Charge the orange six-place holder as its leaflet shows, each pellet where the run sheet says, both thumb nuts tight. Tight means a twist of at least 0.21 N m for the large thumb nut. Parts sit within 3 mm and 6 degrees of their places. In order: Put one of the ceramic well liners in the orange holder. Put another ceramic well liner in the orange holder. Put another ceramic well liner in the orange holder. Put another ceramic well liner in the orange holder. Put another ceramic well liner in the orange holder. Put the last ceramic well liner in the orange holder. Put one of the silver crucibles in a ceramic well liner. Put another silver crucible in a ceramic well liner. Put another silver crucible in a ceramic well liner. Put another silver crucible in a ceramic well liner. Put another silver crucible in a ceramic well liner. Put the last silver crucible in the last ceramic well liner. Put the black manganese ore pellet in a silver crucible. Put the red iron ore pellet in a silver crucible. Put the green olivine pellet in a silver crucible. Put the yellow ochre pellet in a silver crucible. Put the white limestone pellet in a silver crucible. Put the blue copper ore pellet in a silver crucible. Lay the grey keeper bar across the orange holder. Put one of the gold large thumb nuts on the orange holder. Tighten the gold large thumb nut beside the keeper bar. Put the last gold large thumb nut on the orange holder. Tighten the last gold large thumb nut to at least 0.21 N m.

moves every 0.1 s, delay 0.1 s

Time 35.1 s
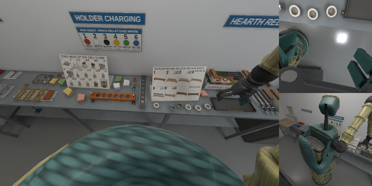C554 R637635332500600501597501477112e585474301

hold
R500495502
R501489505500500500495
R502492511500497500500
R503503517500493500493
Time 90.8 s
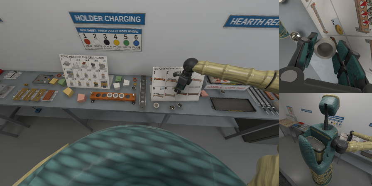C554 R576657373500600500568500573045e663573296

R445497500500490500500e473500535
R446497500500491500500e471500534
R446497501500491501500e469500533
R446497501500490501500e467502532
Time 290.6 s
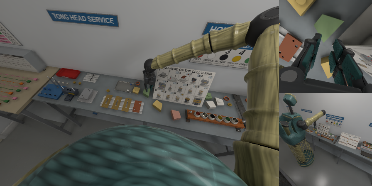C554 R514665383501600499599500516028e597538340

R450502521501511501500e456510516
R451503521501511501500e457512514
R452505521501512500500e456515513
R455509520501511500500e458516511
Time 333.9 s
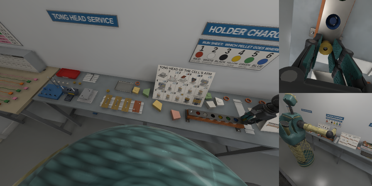C554 R685670316500600500520500598025e683574202

hold
R499499500500514500500
R499499500500529499500
R499499500500539499500
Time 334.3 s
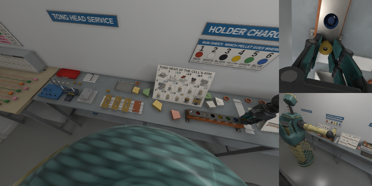C554 R685670316500600500534500594025e683574202

R499499500500546499500
R499499500500549498500
R499499500500550498500
R499499500500550498500
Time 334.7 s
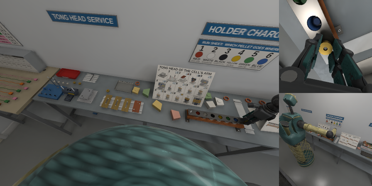C554 R685670316500600500590500543025e683574202

R499499500500550498500
R499499500500550498500
R499500500500550498500
R499500500500550498500
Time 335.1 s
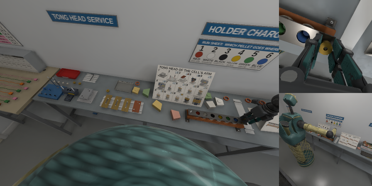C554 R685670316500600500595500470025e683574202

R499500500500550498500
R499500500500550498500
R499500500500550498500
R499500500500550498500
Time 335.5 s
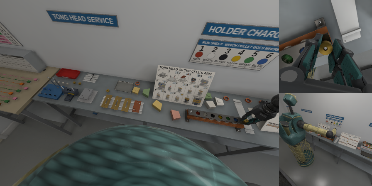C554 R685670316500600500557500418025e683574202

R499500500500550498500
R499500500501550499500
R499500500501550499500
R499500500500550499500
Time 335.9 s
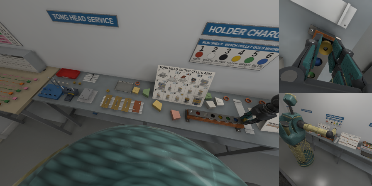C554 R685670316500600500476500403025e683574202

R499500500500550499500
R499500500500550498500
R499500500500548498500
R499500500501541498500
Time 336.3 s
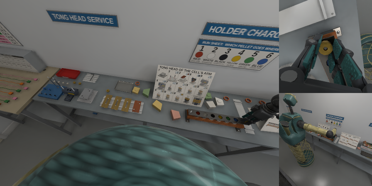C554 R685670316500600499422500437025e683574202

R499500500501532499513
R499500500500517500500
R499499500500505500500
hold
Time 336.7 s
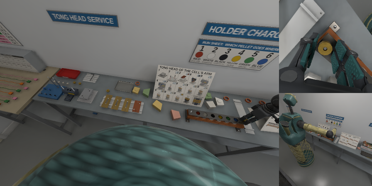C554 R685670316500600500404500471039e683574202

R499499500500496500500
R499500500500484500500
R499500500500471500500
R499499500500459501500
